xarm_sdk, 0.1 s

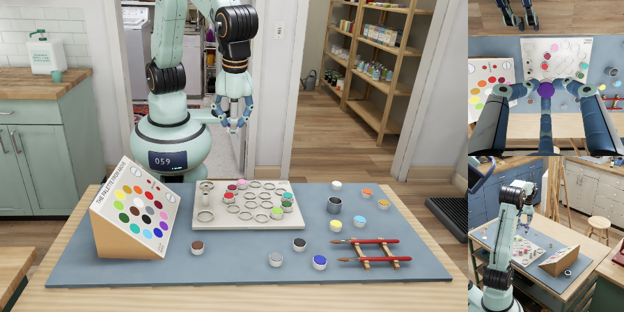R 406 222 266, -14 0 -99, 52 85 -7, 25, tips 0 -21 146, 18 10 146, -18 10 146. Base. Camera 1221 167 591, -89 7 -45, 6 100 3
arm.set_servo_cartesian([405.7, 221.7, 265.7, -175.8, -7.2, 148.3])
arm.set_gripper_position(151)
arm.move_thumb(0.0, -20.5, 145.8)
arm.move_index(18.3, 10.1, 145.7)
arm.move_middle(-17.9, 10.1, 145.7)
base.move(0.0, 0.0, 0.0)

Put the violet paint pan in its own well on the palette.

arm.set_servo_cartesian([373.8, 253.6, 240.4, -175.9, -7.5, 148.3])
arm.set_gripper_position(62)
arm.move_thumb(0.0, -8.5, 140.5)
arm.move_index(3.3, 1.0, 138.1)
arm.move_middle(-3.0, 1.4, 137.9)
base.move(0.0, 0.1, 0.0)
